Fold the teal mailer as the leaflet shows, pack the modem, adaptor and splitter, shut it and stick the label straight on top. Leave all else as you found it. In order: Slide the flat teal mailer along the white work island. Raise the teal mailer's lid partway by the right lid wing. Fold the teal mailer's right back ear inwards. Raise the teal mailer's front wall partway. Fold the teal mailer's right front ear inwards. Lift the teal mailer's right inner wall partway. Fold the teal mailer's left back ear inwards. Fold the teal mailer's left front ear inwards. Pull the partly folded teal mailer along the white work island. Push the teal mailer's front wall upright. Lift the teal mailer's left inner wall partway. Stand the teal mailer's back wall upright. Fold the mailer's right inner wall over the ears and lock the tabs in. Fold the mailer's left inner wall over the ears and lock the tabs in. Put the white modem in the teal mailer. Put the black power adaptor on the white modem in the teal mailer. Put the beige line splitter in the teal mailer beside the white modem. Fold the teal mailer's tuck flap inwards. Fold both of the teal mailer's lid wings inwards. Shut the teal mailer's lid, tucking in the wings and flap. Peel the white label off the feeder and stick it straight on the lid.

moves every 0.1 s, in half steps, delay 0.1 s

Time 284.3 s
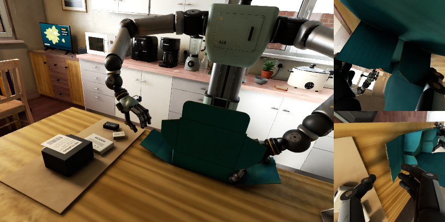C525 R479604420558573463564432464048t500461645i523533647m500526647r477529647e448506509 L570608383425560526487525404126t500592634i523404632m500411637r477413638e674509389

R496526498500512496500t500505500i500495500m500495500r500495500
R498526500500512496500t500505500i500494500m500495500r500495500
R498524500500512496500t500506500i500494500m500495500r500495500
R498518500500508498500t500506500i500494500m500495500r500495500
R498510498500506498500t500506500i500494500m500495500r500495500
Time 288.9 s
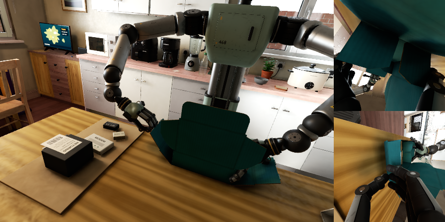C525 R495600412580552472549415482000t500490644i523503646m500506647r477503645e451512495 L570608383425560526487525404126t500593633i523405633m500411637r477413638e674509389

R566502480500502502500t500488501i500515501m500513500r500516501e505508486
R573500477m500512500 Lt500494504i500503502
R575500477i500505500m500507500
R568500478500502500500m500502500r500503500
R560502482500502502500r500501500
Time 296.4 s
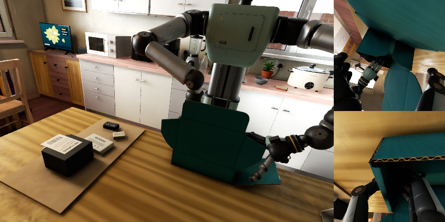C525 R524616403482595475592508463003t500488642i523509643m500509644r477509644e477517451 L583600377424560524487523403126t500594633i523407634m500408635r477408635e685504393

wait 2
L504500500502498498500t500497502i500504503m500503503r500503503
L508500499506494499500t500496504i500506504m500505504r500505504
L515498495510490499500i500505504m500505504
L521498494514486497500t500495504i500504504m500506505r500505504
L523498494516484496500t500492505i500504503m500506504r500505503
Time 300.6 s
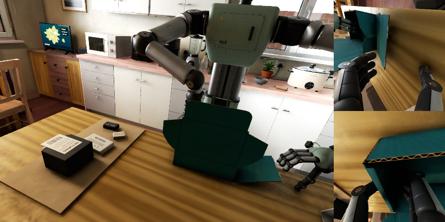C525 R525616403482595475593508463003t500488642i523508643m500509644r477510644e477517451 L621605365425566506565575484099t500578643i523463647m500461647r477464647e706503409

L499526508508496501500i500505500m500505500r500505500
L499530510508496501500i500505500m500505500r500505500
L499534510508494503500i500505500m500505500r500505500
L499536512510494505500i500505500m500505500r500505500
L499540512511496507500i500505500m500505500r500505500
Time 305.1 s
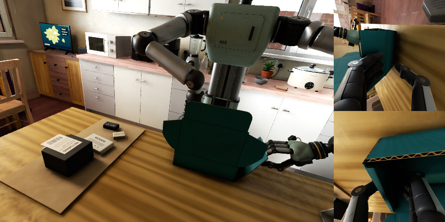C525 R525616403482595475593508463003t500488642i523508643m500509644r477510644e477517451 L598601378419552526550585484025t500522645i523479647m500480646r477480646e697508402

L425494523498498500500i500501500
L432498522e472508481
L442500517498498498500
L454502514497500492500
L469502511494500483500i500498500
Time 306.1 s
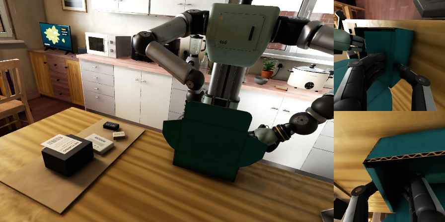C525 R524616403482595475593508463003t500488642i523508643m500509644r477510644e477517451 L579601385435574514570566474025t500522645i523479646m500479647r477479647e686506394

L493504507474496475500
L493506507474496477500
L495506506474496481500i500500501e471490483
L495506508472494481500
L495506506470492481500i500502500
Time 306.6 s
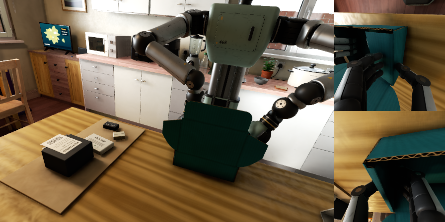C525 R524616403482595475593508463003t500488642i523508643m500509644r477510644e477517451 L578602386450586492582544464026t500523645i523476648m500479647r477479647e680503390

L495506506469492483500
L495508506471492485500i500504500
L496512504476492482500i500504499
L496518502484490474500i500505499
L494524497493490473500t500499500
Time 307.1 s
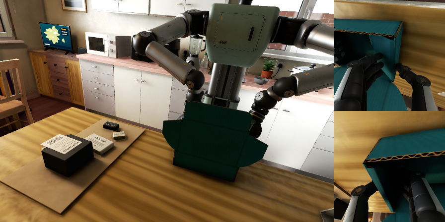C525 R524616403482595475593508463003t500488642i523508643m500509644r477510644e477517451 L577604386466589469590521463026t500523645i523477647m500479647r477479647e666505386

L492530497498490474500t500498499i500505499
L496534496504490474500
L496534496506492474500i500505499
L498530498506494478500t500497499
L498522500505496484500i500504499
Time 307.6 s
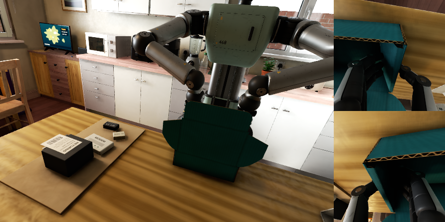C525 R524616403482595475593508463003t500488642i523508643m500509644r477510644e477517451 L576612386489595470595502470027t500524645i523480647m500479647r477479647e645509384

L500514500505496490500
Lt500496500
L502504500500500498500
Li500502500
Lt500496499
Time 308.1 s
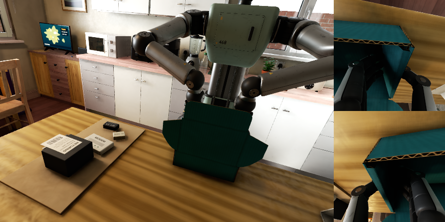C525 R524616403482595475593508463003t500488642i523508643m500509644r477510644e477517451 L576613386493595471596499471026t500523645i523481646m500479647r477479647e642509384

Li500501500m500501500r500501500
Lt500498499i500499500m500505500r500504500
Lt500499500m500506500r500506500
Lm500506500r500506500
Lm500501499r500506499
Lr500506499
Lt500492497i500503499m500506498r500503498
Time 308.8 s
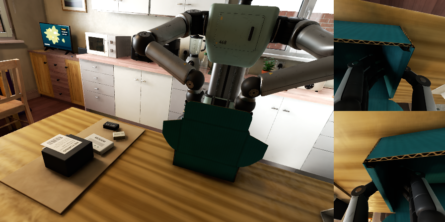C525 R524616403482595475593508463003t500488642i523508643m500509644r477510644e477517451 L576614386493595471596498471024t500524646i523479646m500482647r477486647e642509384

Lt500480492i500509497m500513496r500509496
Lt500470485i500515495m500518494r500515494
L504502500502502504500t500468484i500515495m500519493r500516494
L510502501505504511500m500517493r500515494
L512502501506504517500
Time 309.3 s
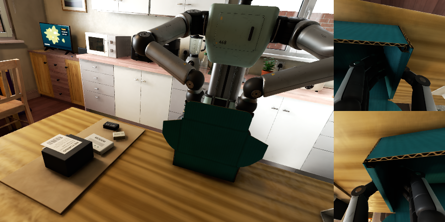C525 R524616403482595475593508463003t500488642i523508643m500509644r477510644e477517451 L578614385489596473595502470013t500518643i523485645m500487646r477489645e647509384

L510502501508506523500i500511496m500516494r500515494e580496508
L508502503507508527500t500476488i500509497m500515495r500515494
L504500500507508527500m500514495r500515494
L504500500508508525500i500508497m500515494r500516493
L504502500508508525500i500509496m500516493r500517492
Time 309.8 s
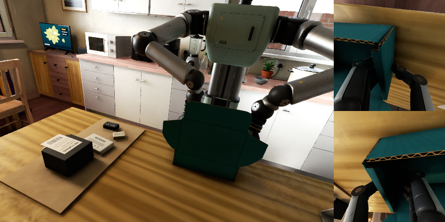C525 R524616403482595475593508463003t500488642i523507643m500509644r477510644e477517451 L579614385466592481590526464003t500511641i523489644m500490646r477491645e669509387

L504502500506506519500i500510496
hold
hold
L500502502500498498500
L498504504497496488500t500481490i500511495m500517491r500519491
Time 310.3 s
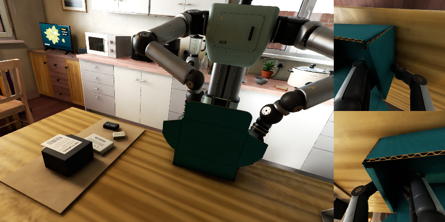C525 R524616403482595475593508463003t500488642i523507643m500509644r477510644e477517451 L579614385458589484587534463003t500510641i523489645m500490646r477490646e674510390

L496506504492492475500
L494510503491490467500e402498473
L494514503491488463500e384502475
L494518503490488461500e373512484
L494522503489488465500t500478488i500509497m500514494r500514494e376518496
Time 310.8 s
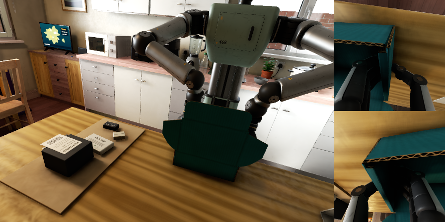C525 R524616403482595475593508463003t500488642i523507643m500509644r477510644e477517451 L579615385487595473595505469003t500512642i523490643m500491645r477492645e650509384

L496522502492490475500
L498522502497494486500
hold
hold
R498516504t500519491i500493498m500492497r500491497 L502518500t500481491i500506498m500510496r500510496
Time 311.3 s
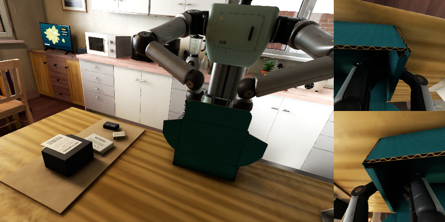C525 R524616403482595475593508463003t500488642i523507643m500509644r477510644e477517451 L578615385499595469596492473003t500513642i523491643m500492644r477492644e638510384

R497512506t500507497i500498499m500497499r500497499 L502516502t500493497i500502499m500503499r500504499
R499508506t500499500i500501500m500500501r500500501 L502510502500500500500t500501500i500499500m500500501r500500501
R499502506500500500500m500501500r500501500 L502504502m500499500r500499500
R499494506 L502494504i500499500
R501484506t500499500i500501500m500501499 L501482506t500500499i500499500m500499499r500499499
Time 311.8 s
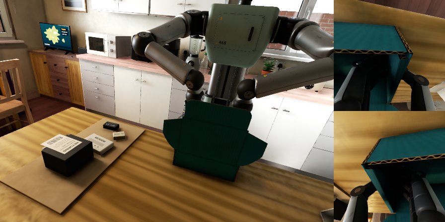C525 R524616403482595475593508463008t500486642i523509644m500511645r477512645e477517451 L578615385499595469596492473008t500515642i523489644m500490645r477490645e639510384

R503466508t500497500i500503500m500502500r500502500 L503464508t500502500i500497500m500498500r500498500
R503448512t500491501i500511501m500509501r500509500e495460489 L505448511t500509501i500491501m500490500r500490500
R501434514t500485502i500515502m500514502r500514501e494432481 L507436511500500502500t500515502i500487502m500485501r500484501e503450490
R494430518t500484502i500517503m500516502r500515502e490416483 L511430513502500504500t500516502i500485502m500483501r500483501e517444490
R471436525504500498500t500485501i500515502m500515501r500514501e476404502 L525434514507502509500t500514502i500486502m500486502r500486502
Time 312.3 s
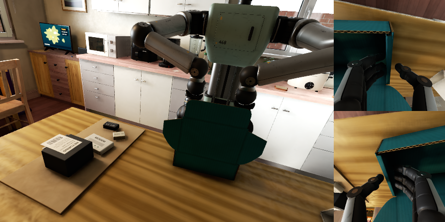C525 R524601406482595475593507463033t500473644i523524646m500524646r477525646e475503448 L580601388497595469596494473033t500527644i523477645m500476645r477476646e641500382

R451450531506500497500t500486501i500514501m500514501r500513501e460408524 L537446516513504513500t500508501m500491501r500491501
R445466533506500497500t500487500i500513500m500513500r500513500e458438540 L541462512513504515500
R449480529506500497500t500487500i500513500m500513500r500512500e457476548 L537478510511504515500t500501500i500497500
R447486525506500497500t500487500i500512500m500512500r500512500e459486550 L535484509513504515500
R449488525506500497500t500487500i500512500m500512500r500512500 L535484509513504515500
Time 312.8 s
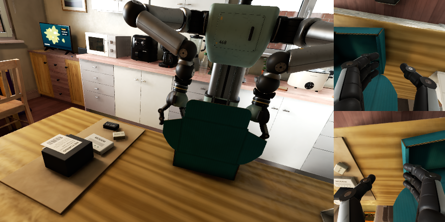C525 R510592414486597480593506464072t500454645i523544647m500544647r477544647e464488459 L590591391483597481595511469049t500534645i523467646m500467646r477467647e667495385

R449486525504500496500t500487500i500512500m500512500r500512500 L535484507511504515500
R451486526504500496500t500487500i500512500m500512500r500511500 L535484509511504515500
R451486527504500496500t500488500i500511500m500511500r500511500 L533484511513504515500
R449486525504500496500t500492500 L533484509513504515500
R447486525504500498500t500497500 L535482509511504515500
